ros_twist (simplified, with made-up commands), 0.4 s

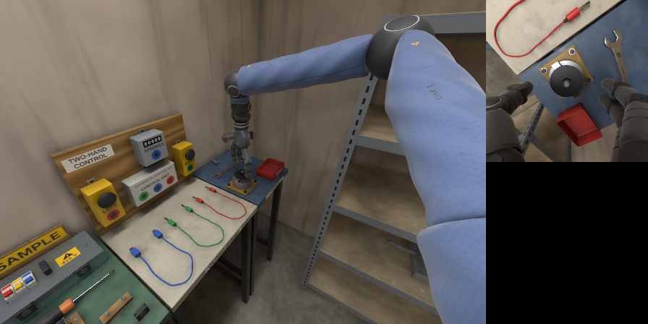R 854 -190 118, 0 -1 -100, 99 11 0, 120, tips 0 -72 176, 15 70 178, -15 70 178. Base. Head -13 31. Camera 145 -26 583, 83 -20 -53, -23 -97 0

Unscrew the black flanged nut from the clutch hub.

twist: {linear: {x: -0.001, y: 0.000, z: -0.033}, angular: {x: 0.00, y: 0.00, z: 0.00}}
gripper: {position: 0.106}
thumb: {thumb_x: 0.000, thumb_y: 0.018, thumb_z: 0.001}
index: {index_x: 0.000, index_y: -0.016, index_z: 0.000}
middle: {middle_x: 0.000, middle_y: -0.016, middle_z: 0.000}
cmd_vel: {linear: {x: 0.000, y: 0.000}, angular: {z: 0.000}}
head: {pan: 0.00, tilt: 0.00}
